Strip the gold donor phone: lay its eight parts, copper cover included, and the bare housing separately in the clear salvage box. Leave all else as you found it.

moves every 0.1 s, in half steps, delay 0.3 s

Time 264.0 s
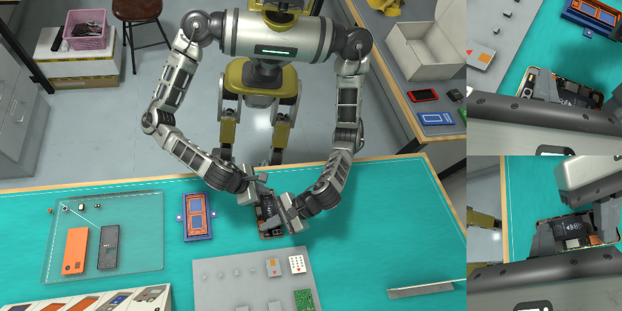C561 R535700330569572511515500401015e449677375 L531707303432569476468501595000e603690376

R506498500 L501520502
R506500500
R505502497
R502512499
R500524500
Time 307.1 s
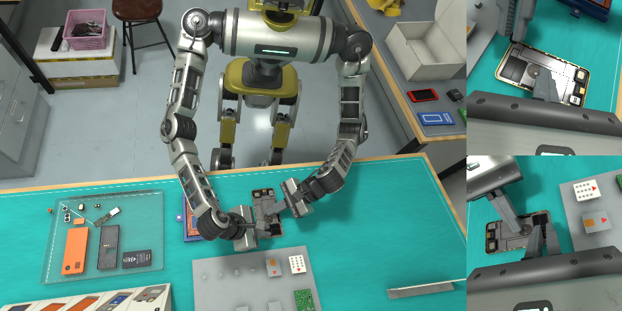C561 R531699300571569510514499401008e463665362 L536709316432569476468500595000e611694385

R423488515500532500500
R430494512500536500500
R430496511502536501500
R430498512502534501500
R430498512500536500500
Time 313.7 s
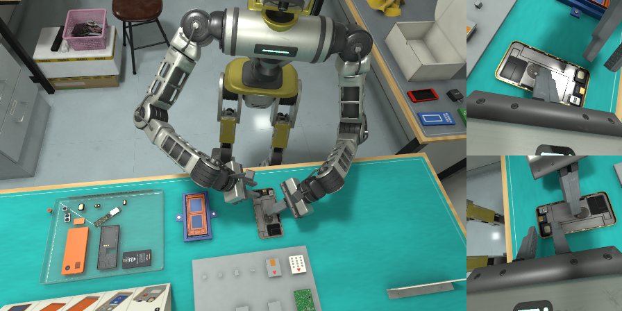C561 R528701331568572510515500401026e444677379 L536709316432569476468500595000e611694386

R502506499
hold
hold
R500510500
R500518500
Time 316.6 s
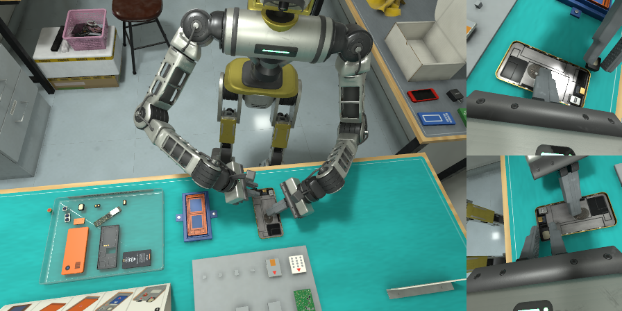C561 R523698330569572509514500401018e441675379 L536709316432569476468500595000e611694386

R424488482500536500500
R430494481501538498500
R432496482501538498500
R430498481500538500500
R429500481500538500500
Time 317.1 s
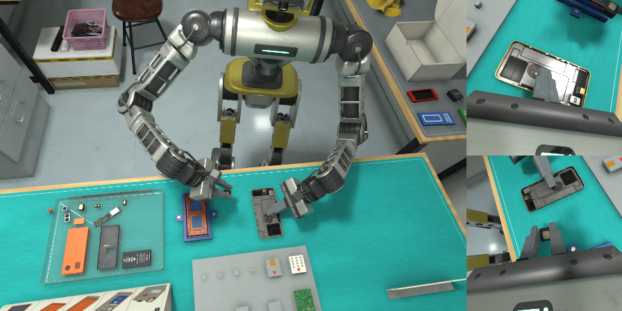C561 R502694325569572490486500401018e428672390 L536709316432569476468500595000e611694385

R430500481500538500500
R430500481500538500500
R428502483500538500500
R428502483500538500500
R430502483500538500500
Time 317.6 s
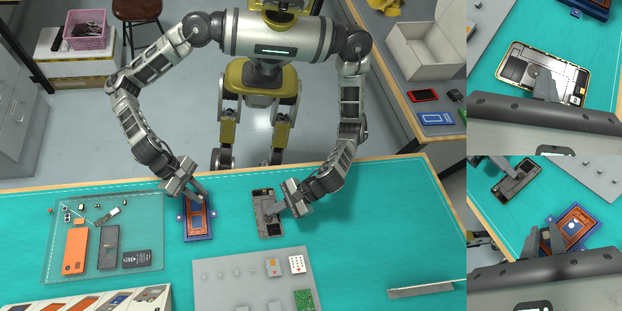C561 R482693320561572465451500413018e418667403 L536709316432569476468500595000e611694385

R430500481498538499500
R429500481498538499500
R428502483500538500500
R428502483500538500500
R428504483500538500500
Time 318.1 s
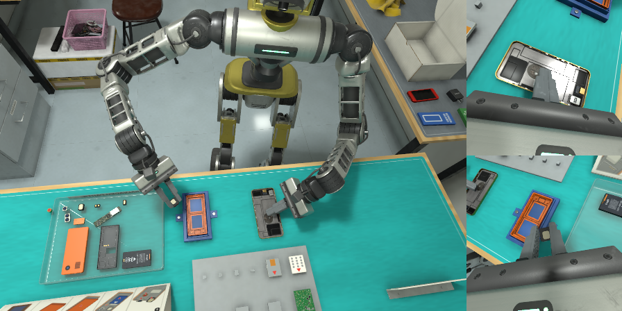C561 R462693315545571445423500437018e412660412 L536709316432569476468500595000e611694385

R428504483500540500500
R425506484500538500500
R422510483500538500500
R422516483500534500500
R432528484500522500500
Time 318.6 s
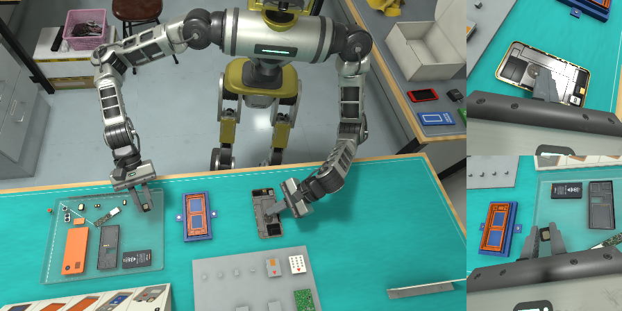C561 R442694311522571433405500469018e409656417 L536709316432569476468500595000e611694385

R446540486500510500500
R471546493500504500500
R492548498
R501536498
R501520498
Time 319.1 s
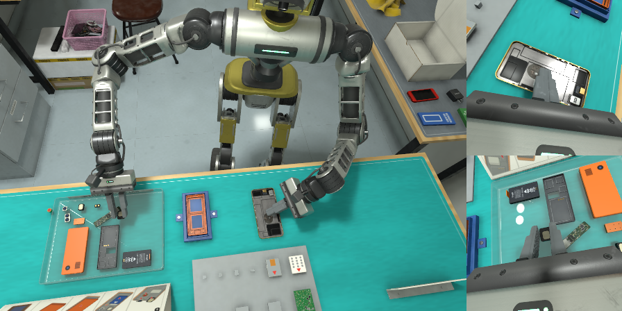C561 R425702307510570430401501487018e410658417 L536709316432569476468500595000e611694385

R500510500
R500504500500500500510
R500504500500500500507
hold
hold
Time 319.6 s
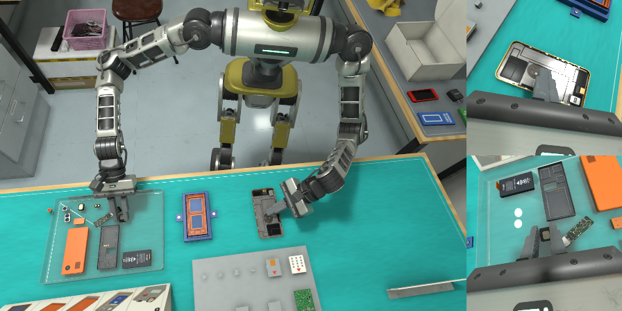C561 R425707307510570429401500487027e411661417 L536709316432569476468500595000e611694385

hold
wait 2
R501476498
R504454499
R525448505502498501500
R549454510502492501500
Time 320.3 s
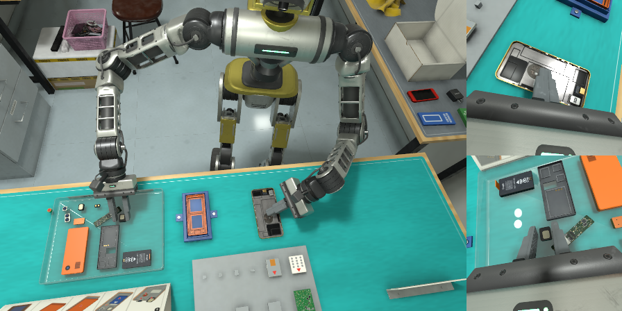C561 R425707308510570429401500487025e411660417 L536709316432569476468500595000e611694385

R569466512500482500500
R581480516500470500500
R582490518502464501500
R578494517502464501500
R577498515501462498500
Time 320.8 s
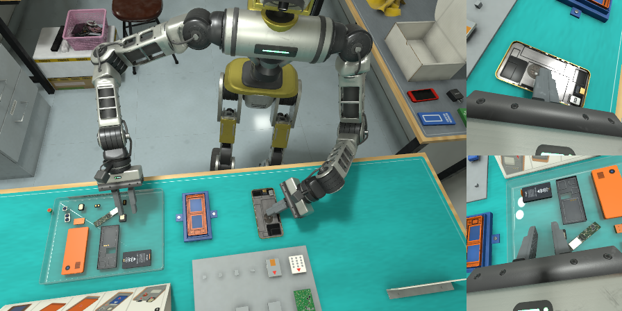C561 R438694310516570431403500477025e409656417 L536709316432569476468500595000e611694385

R576502516501462498500
R578500517500464500500
R578500517502464501500
R576502516502464501500
R576502516500462500495
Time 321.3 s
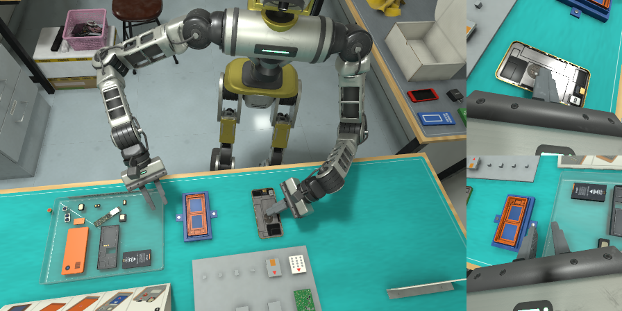C561 R459693315539571441417500445025e411659414 L536709316432569476468500595000e611694385

R576500516500462500500
R576500516500464500500
R576502516500464500500
R576502516502464501500
R576500518502464501500
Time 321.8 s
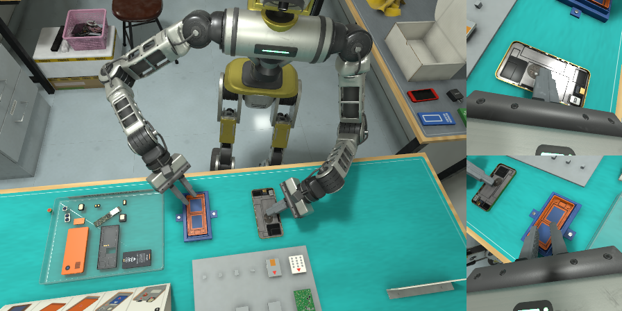C561 R481693321557571459441499419020e417666405 L536709316432569476468500595000e611694385

R574500518500464500495
R574502518500464500500
R574504518502464501500
R575504516502464501500
R576506516500464500500
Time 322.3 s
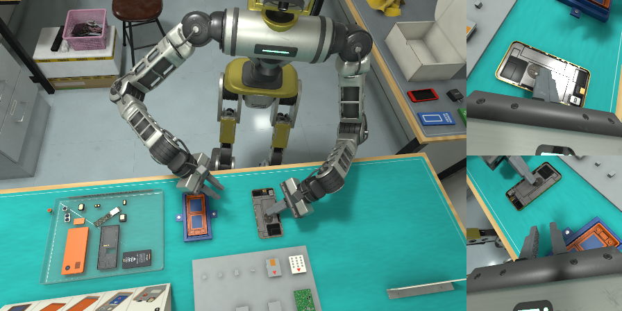C561 R502693326567572481473499404015e426671392 L536709316432569476468500595000e611694385

R578510519500466500500
R578514519500470500500
R566526516500480500500
R553536512500490500500
R539538508
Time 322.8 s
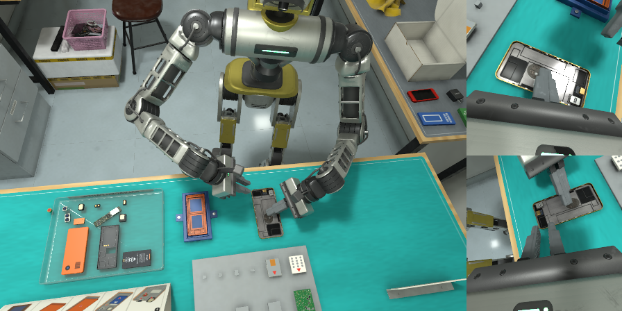C561 R524695331569572505507500400015e441675379 L536709316432569476468500595000e611694385

R528534504
R516524501
R508512500
hold
R500502500
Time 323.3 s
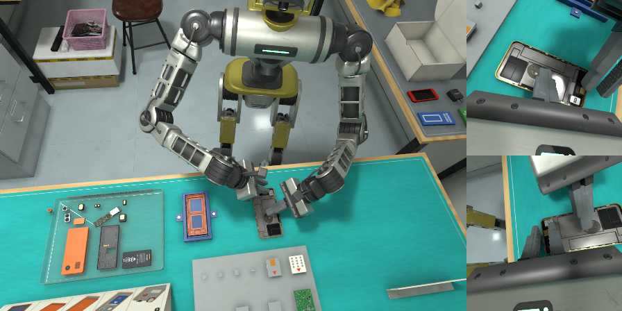C561 R536704334568572510514500401015e447679378 L536709316432569476468500595000e611694385

hold
hold
R501510498
R500518500
R500518500
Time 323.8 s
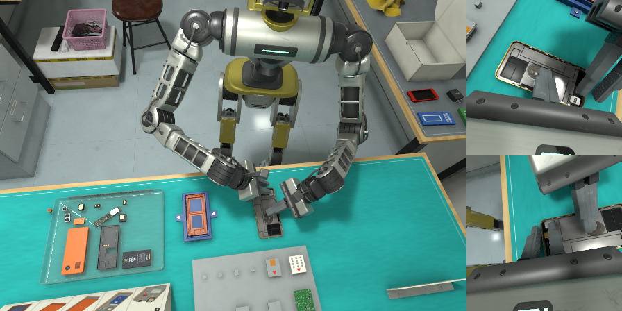C561 R536705335569572510514500401015e448679378 L536709316432569476468500595000e611694385

R499512498
hold
R500504500
R500504500499500502484
hold
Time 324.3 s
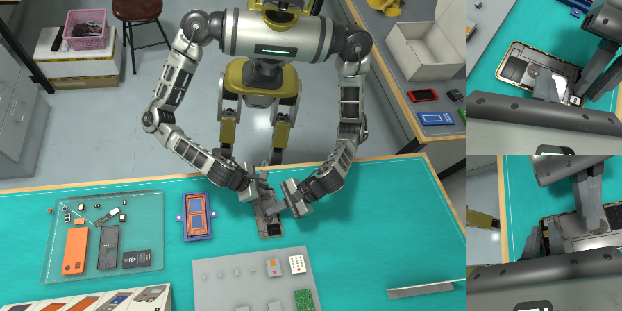C561 R536708335569572510514500401016e448680379 L536709316432569476468500595000e611694385

hold
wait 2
R501500498
R501494498
R501486498e502502501
R498478499
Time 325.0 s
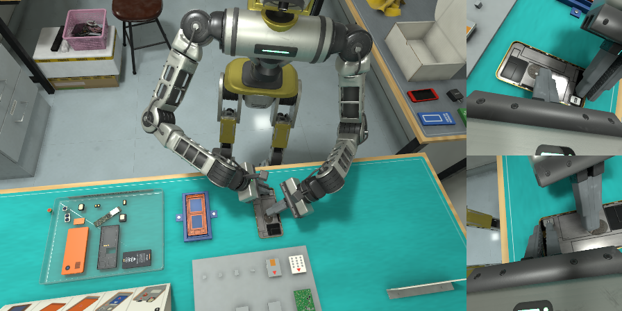C561 R536708335568573509514500401008e448680379 L536709316432569476468500595000e611694385

R492474500
R487470496
R490482497
hold
hold
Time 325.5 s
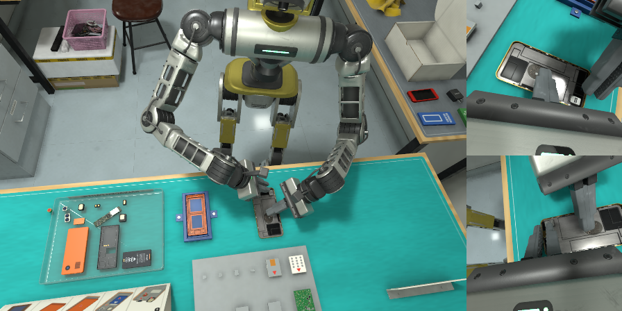C561 R535701334568573509514500401008e447678378 L536709316432569476468500595000e611694385

R480490496
R456480493501502498500
R430476490501506498500
R414476489502512501500
R412480488502522501500
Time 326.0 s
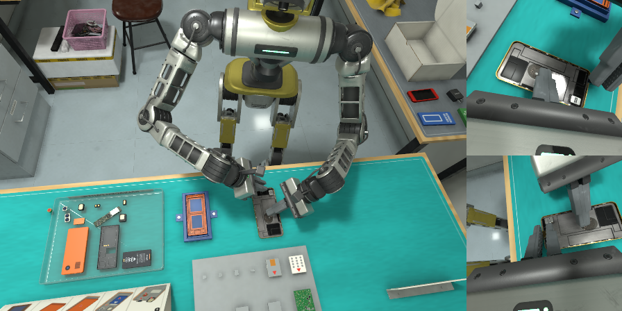C561 R530698334569572509513499401008e443677379 L536709316432569476468500595000e611694385

R416488488500532500500
R420494487500536500500
R422496487501536498500
R422498487501536498500
R420500487500536500500
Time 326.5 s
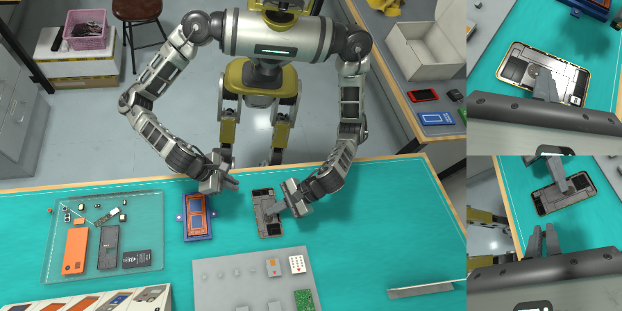C561 R506694331569572493489500401008e427672391 L536709316432569476468500595000e611694385

R420500487500536500500
R420500487500536500500
R420502487500536500500
R420502489500536500500
R420502489500536500500
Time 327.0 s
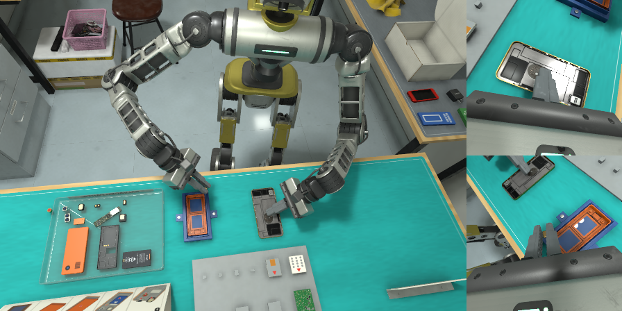C561 R484693327563572469456500410008e415664407 L536709316432569476468500595000e611694385

R420502487500536500500
R420502487500536500500
R420502489500536500500
R420502489500536500500
R420502489500538500500
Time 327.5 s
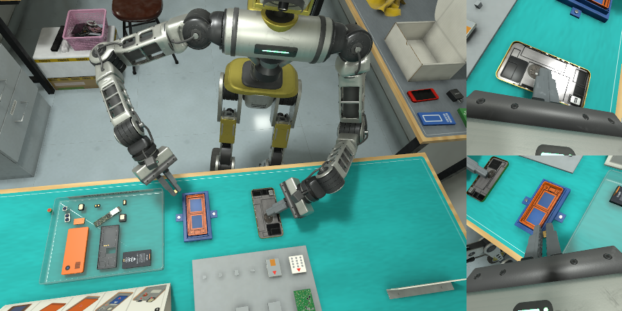C561 R462693324548571449428500431008e408653419 L536709316432569476468500595000e611694385

R418502488500538500500
R420502489500536500500
R420504489500536500500
R418506488500536500500
R414514489500532500500
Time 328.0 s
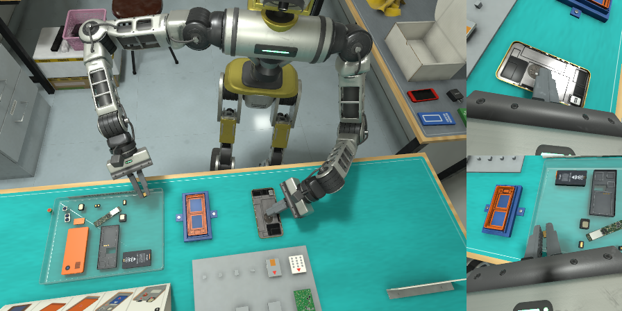C561 R439693321528571435408500460008e405639424 L536709316432569476468500595000e611694385

R414522489500528500500
R429530492499516502500
R454538495500506500500
R476544495500502500500
R492544498
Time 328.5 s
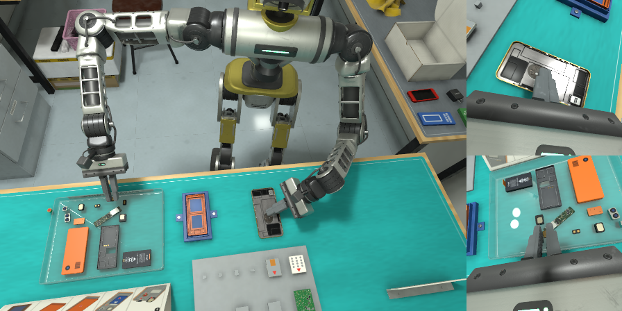C561 R417698318510571430401500486008e405637425 L536709316432569476468500595000e611694385

R501532498
R502520501
R500510500
R500504500500500500510
R501504498502500501507
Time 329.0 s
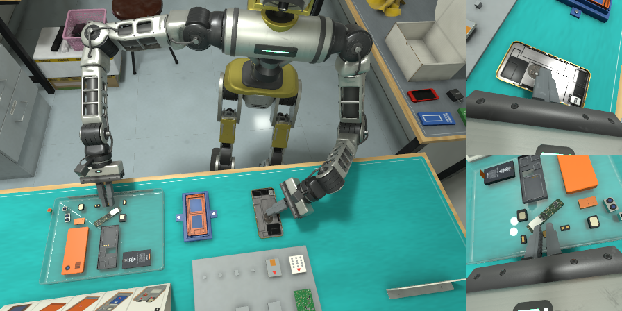C561 R414707318509570430401500487008e406645425 L536709316432569476468500595000e611694385

R501502498
R501500498500500500500
hold
hold
R500476500
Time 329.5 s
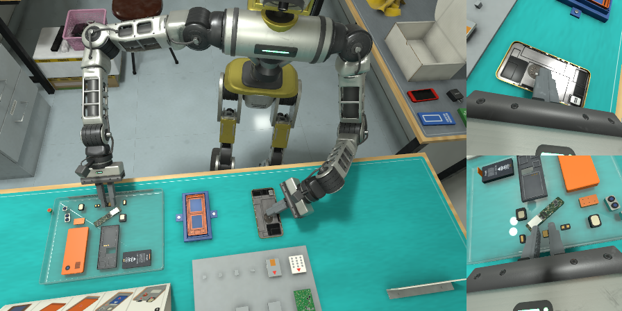C561 R414707318509571430401500487015e406645424 L536709316432569476468500595000e611694385

R504452499
R527448502500498500500
R553456503500494500500
R575466506500482500500
R591478508500472500500
R593488509502466501500
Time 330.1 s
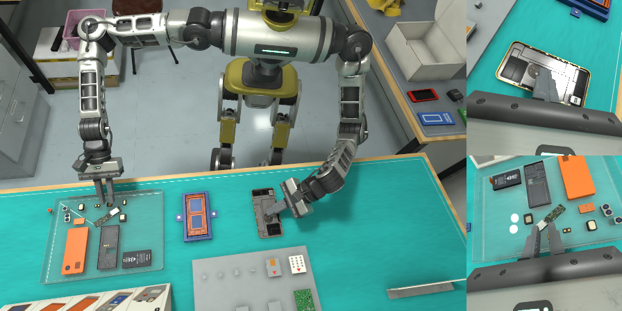C561 R418698318510571430401500486015e405637425 L536709316432569476468500595000e611694385

R592494506502462501500
R591500508501462498500
R591500508501462498500
R591500508500462500500
R589502508500464500500
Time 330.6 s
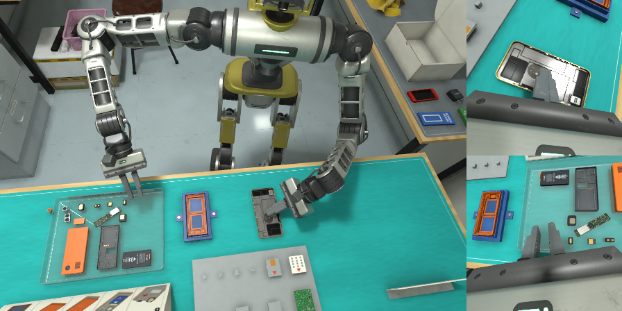C561 R443693321529571436409500458015e405643424 L536709316432569476468500595000e611694385

R589502510500464500500
R589502510500462500505
R589500508502462501500
R589500508502464501500
R589502510500464500500
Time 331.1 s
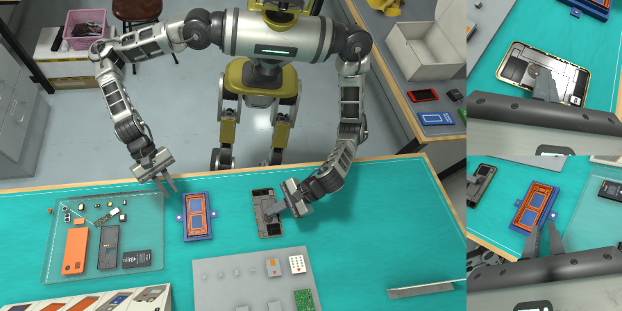C561 R468693324550571450430499429017e410658415 L536709316432569476468500595000e611694385

R589502510500462500500
R589500510500462500500
R589500510502464501504
R587500509502464501500
R587502509500464500500
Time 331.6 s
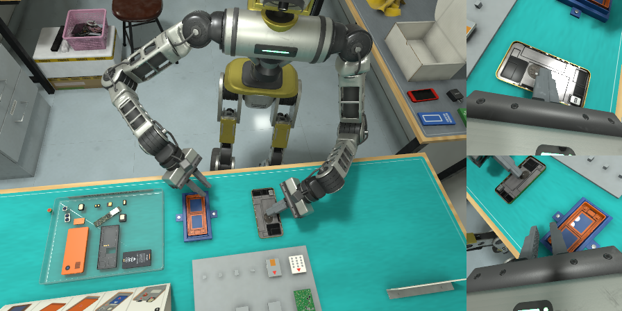C561 R493693327564572472460499408020e420669400 L536709316432570476468500595000e611694385

R587504509500464500500
R589506510500464500500
R591510510500466500500
R589516510500470500500
R574526505500482500500
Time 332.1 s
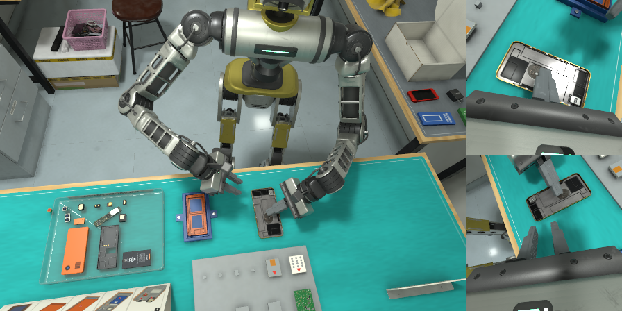C561 R518693330569572496495500400024e436674383 L536709316432570476468500595000e611694385

R557536504500492500500
R543536504
R530534503
R516524501
R508514500
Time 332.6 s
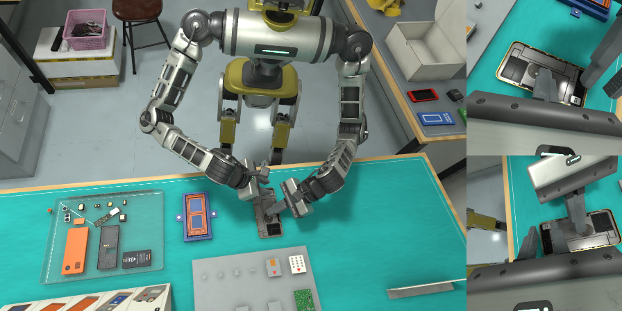C561 R538700333569572510514500401024e450678375 L536709316432569476468500595000e611694385

hold
hold
hold
hold
hold
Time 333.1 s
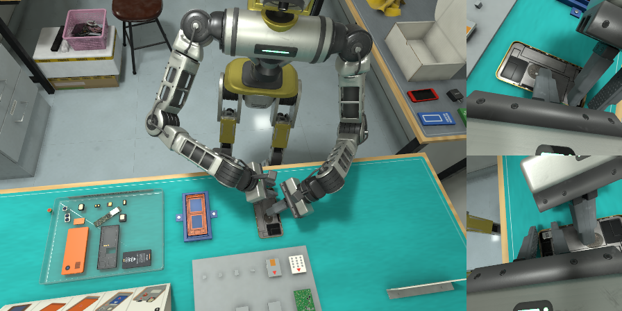C561 R541704333569572509514500401024e451679376 L536709316432569476468500595000e611694385

R499500498
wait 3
R500510500
R500518500
R498518499e506512508
R501512498e507510506
hold
hold
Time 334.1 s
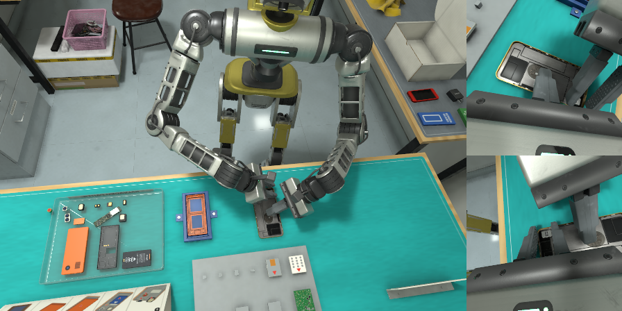C561 R541707333569572509514500401024e452680377 L536709316432569476468500595000e611694385

R500502500500500500475
hold
hold
hold
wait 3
R501498498
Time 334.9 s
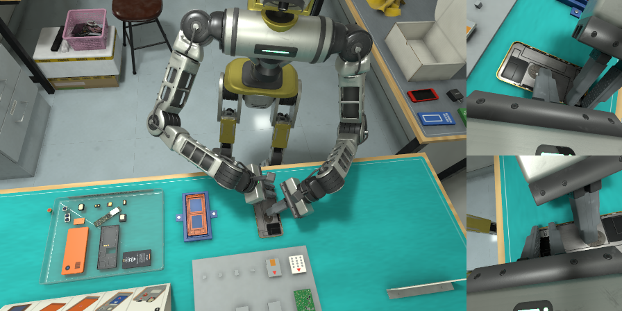C561 R541708333569572509514499401016e452681377 L536709316432569476468500595000e611694385

R501494498
R501486498
R498476499
R492474498
R487472496
R490482497
R496494499
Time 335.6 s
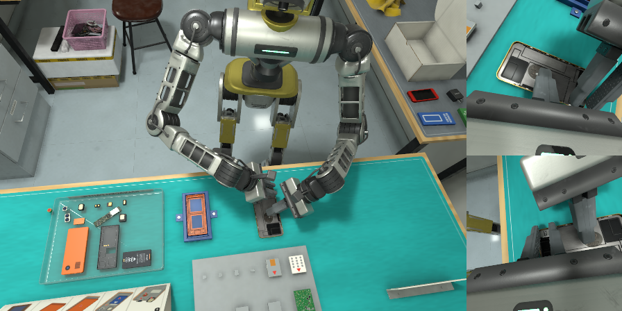C561 R541703333569572509514500401016e451679376 L536709316432569476468500595000e611694385

hold
hold
R481492494
R457482491
R431476488500504500500
R413474484500510500500
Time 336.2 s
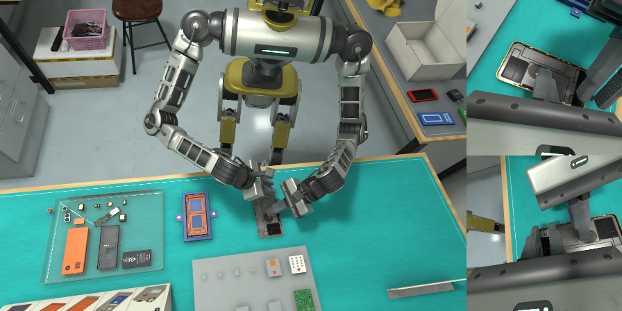C561 R539700333569572509514500401016e449678376 L536709316432569476468500595000e611694385

R403480484502520499500 L501512502
R399486482502528499500 L501506502
R399492480501534498500 L501498502
R399496480500536500500 L501486502
R399498482500536500500 L502472501
